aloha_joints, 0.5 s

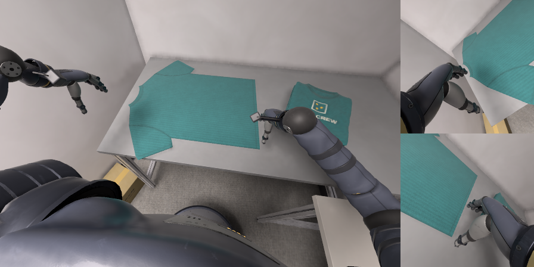R joints 40 35 -50 116 27 -86 48, 519 -123 116, 0 0 -100, 99 15 0, 94, tips 15 -6 125, 21 102 125, 4 103 125, -12 102 122, -28 102 104. L joints -48 64 64 122 76 -74 9, 376 492 240, 0 0 -100, -100 -1 0, 93, tips 15 6 124, 21 -101 125, 4 -103 125, -12 -103 122, -28 -102 103. Torso joints 723. Base. Head 17 57. Camera 117 21 621, 52 16 -84, 29 -96 0
[-0.835, 1.115, 1.124, 2.130, 1.328, -1.286, 0.157, 0.97, 0.015, 0.006, 0.124, 0.021, -0.101, 0.125, 0.004, -0.103, 0.125, -0.012, -0.103, 0.122, -0.028, -0.102, 0.103, 0.690, 0.608, -0.876, 2.026, 0.466, -1.494, 0.833, 0.98, 0.015, -0.006, 0.125, 0.021, 0.102, 0.125, 0.004, 0.103, 0.125, -0.012, 0.102, 0.122, -0.028, 0.102, 0.104, 0.723, 0.000, 0.000, 0.000, 0.299, 1.001]

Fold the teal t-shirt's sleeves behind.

[-0.799, 1.016, 0.914, 2.264, 1.112, -1.215, 0.295, 0.84, 0.015, 0.000, 0.124, 0.021, -0.095, 0.126, 0.004, -0.095, 0.125, -0.012, -0.093, 0.122, -0.027, -0.097, 0.106, 0.657, 0.608, -0.892, 2.000, 0.432, -1.446, 0.834, 0.83, 0.015, -0.002, 0.124, 0.021, 0.092, 0.125, 0.004, 0.094, 0.125, -0.012, 0.093, 0.122, -0.028, 0.093, 0.107, 0.724, 0.000, 0.000, 0.000, 0.296, 1.001]
